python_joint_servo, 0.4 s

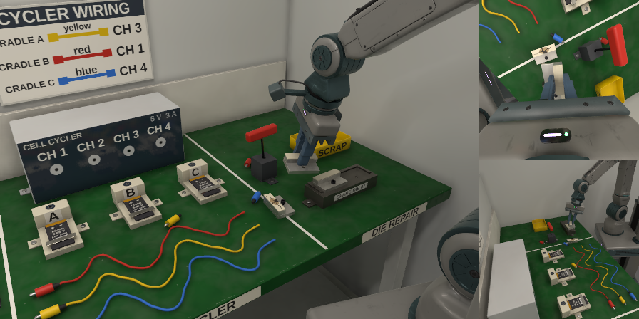R joints -24 -6 -2 131 1 38 -66, 400 143 115, 26 12 -96, 97 -5 26, 16. Torso joints 367. Camera -254 433 489, 85 -21 -47, -25 -97 -2
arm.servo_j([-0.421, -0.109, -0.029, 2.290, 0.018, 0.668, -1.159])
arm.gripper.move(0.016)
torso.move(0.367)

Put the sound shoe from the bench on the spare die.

arm.servo_j([-0.300, 0.020, -0.216, 2.178, 0.016, 0.854, -1.734])
arm.gripper.move(0.000)
